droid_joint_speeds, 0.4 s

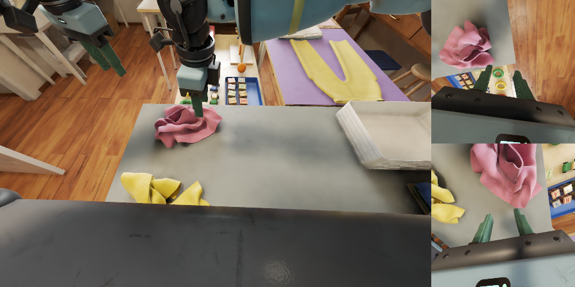R joints 147 3 -107 86 -63 77 -5, 480 50 155, 1 1 -100, 99 -15 1, 45. L joints 135 49 -85 94 99 -101 22, 546 279 212, 7 -4 -100, 42 91 -1, 45. Torso joints 344. Base. Camera 202 3 428, 51 2 -86, 4 -100 0

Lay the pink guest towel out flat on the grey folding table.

[0.01, -0.11, -0.09, 0.01, 0.00, -0.17, 0.75, 0.59, -0.03, -0.04, 0.00, -0.11, -0.01, -0.03, -0.28, 0.59, 0.000, 0.000, 0.000, 0.000]
